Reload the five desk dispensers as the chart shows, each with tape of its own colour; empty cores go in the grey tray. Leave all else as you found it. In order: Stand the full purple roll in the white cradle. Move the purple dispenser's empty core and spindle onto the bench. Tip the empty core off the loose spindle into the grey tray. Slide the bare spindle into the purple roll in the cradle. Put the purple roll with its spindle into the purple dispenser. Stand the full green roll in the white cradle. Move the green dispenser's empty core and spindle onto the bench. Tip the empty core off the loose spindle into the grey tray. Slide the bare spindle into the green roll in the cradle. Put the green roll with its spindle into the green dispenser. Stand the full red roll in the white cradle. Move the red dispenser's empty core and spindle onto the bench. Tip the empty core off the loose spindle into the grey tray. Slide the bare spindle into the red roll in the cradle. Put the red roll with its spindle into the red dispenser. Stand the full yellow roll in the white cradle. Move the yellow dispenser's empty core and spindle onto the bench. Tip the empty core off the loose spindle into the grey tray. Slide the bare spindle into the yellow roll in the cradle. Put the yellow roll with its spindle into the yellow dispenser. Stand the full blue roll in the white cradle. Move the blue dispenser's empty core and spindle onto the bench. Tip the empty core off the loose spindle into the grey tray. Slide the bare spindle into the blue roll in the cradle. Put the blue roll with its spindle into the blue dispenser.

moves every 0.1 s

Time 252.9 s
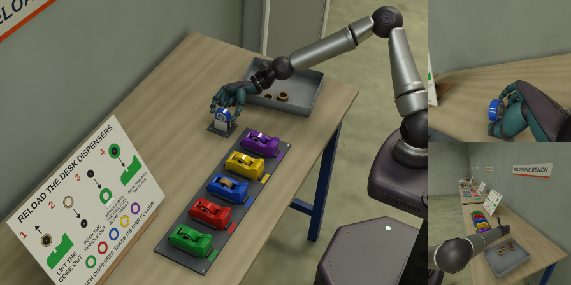C546 R504845618459557429414500550038t514510624i515583625m506543568r490541559l478540554e631785658

Rm500500505r500499505
Rm500501503r500499505l500500503
R501498500t500501500m500501502r500500502
Rr500500502l500500502
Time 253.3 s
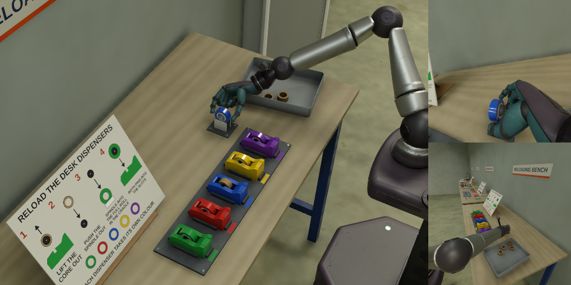C546 R504845618459557429414500550039t515510624i515583625m506544573r490540565l478539558e631785658

R501496501m500500501
R503491504
R505481503501500499500t500510500i500495500
R507468496503500498500
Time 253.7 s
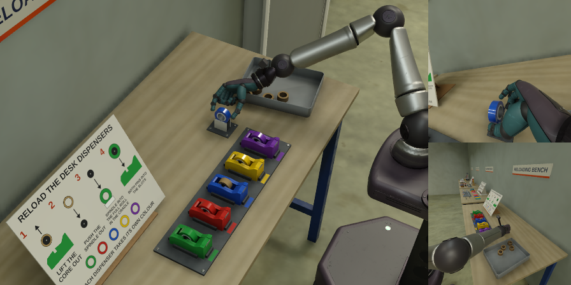C546 R505843620459558430414500550036t515512624i515583625m506544574r490540566l478540559e633784657

R507463480507500496500t500504500i500495500
R504468460511500494500t500503500i500495500
R501479443513500493500t500498500i500498500
R498488435514500493500t501504499i501496499m500500499r500500499
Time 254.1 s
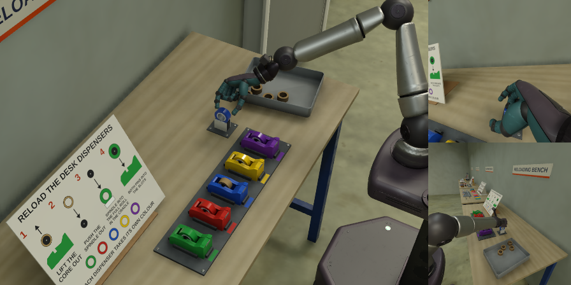C546 R506832609463567436414500550027t515518625i515576626m506544574r490540566l478540559e631765640

R499493434514500493500t500502500i500497500m500500501r500500501
R499495436514500493500t500504500i500495500m500500499r500500499e483464414
R499495438514501493500t500499500i499500500m500500501r500500501e487474421
R499496439513501493500t500499500e489484432
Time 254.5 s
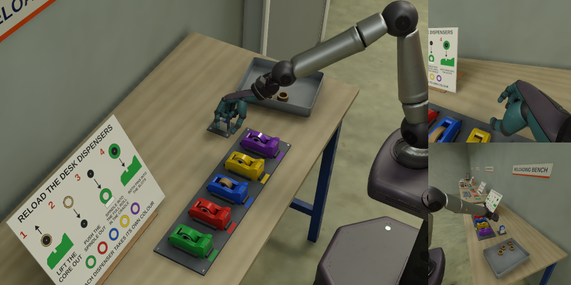C546 R506832587470580448413499550022t515521624i515573625m506544574r490540566l478540559e624751611

R499496439513501494500i500501500e490491443
R499497438514501494500e489496451
R499499436514500494500e486500457
R499503438514500494500e482504463
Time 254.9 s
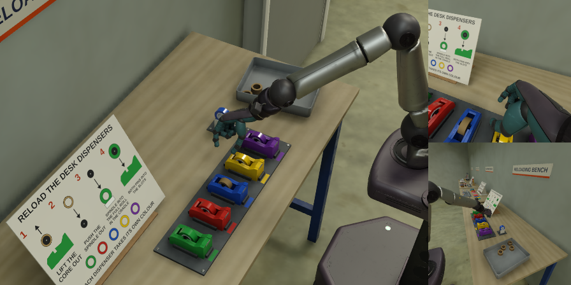C546 R505831566476589462414498550024t515520624i515574625m506544575r490540567l478540559e620749592

R500508444512500494500
R500514458509501495500
R501518473506501497500
R501519487
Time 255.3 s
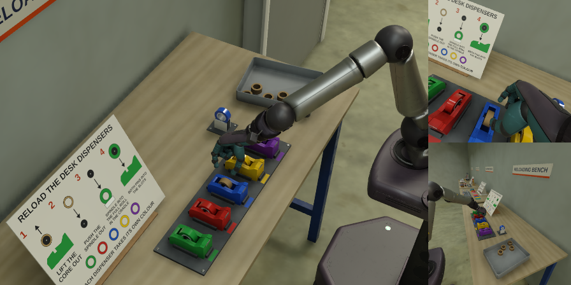C546 R504836550482595474414498551024t515520624i515574625m506544575r490540567l478540559e613751583

R501516494
R502510499
hold
hold
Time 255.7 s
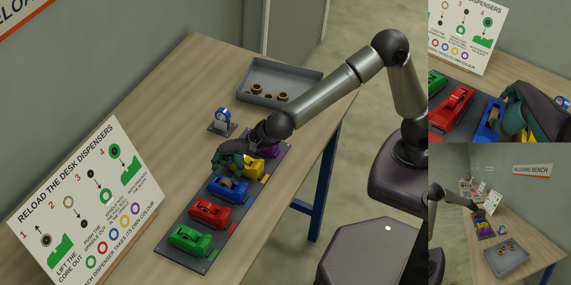C546 R504840549482595475414497551024t515520624i515574625m506544575r490540567l478540559e612752582

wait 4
R501499501
hold
hold
R502505499
R503510498
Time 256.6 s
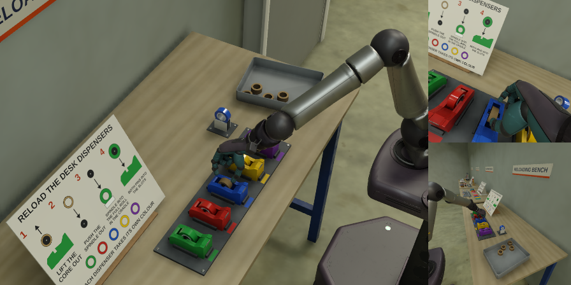C546 R504841549482595475414497551024t515520624i515574625m506544575r490540567l478540559e611752582

R503514498
R502513499
R501511500
R501508501
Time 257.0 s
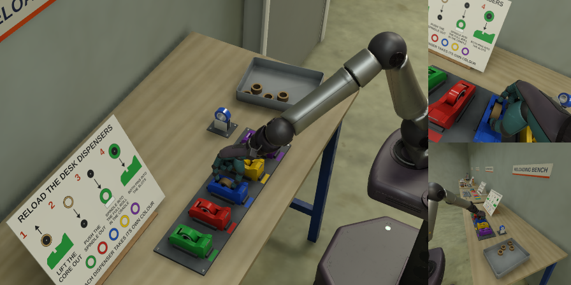C546 R505846548482595475414497551024t515520624i515574625m506544575r490540567l478540559e610753580

hold
hold
hold
Rt500505500i499496500
hold
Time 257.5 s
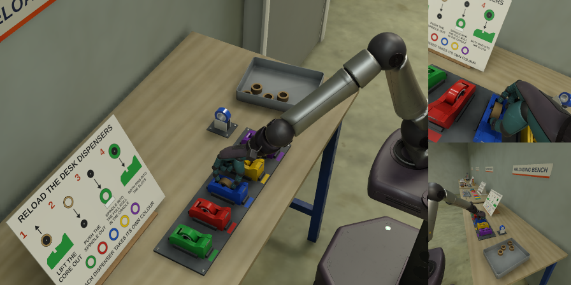C546 R505847548482595475414497551022t515521624i515572625m506544575r490540567l478540559e609754580

Ri500496500
Rt500499500i500499500
Rt500504499i501495499m500500499r500500499
Rt500509498i501491498m500500497r500500497l501500498
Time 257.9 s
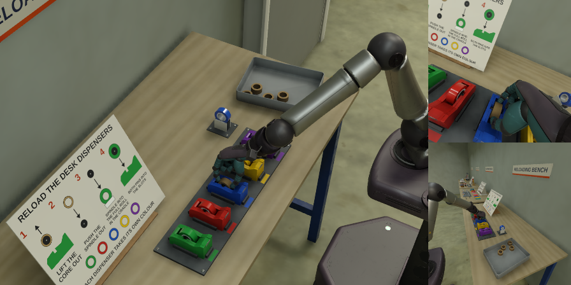C546 R505847548482595475414497551019t515523624i515570625m506544574r490540566l478540559e609754580

Rt501512498i501489498
Ri501490498m500500497r500500497l501500497
Rt501511498i501489498m500500497r500500497
Rm500500497r500500497l500500498
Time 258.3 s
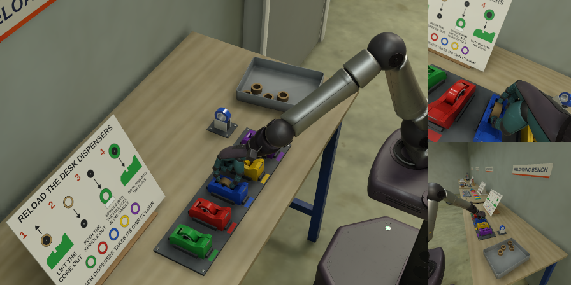C546 R505847548482595475414497551017t515524624i515569625m506544570r490540562l479540556e609754580

Rm500500497r500500497l500500498
Rm500500497r500500497l500500498
hold
R501494500m500500497r500501497l500501498
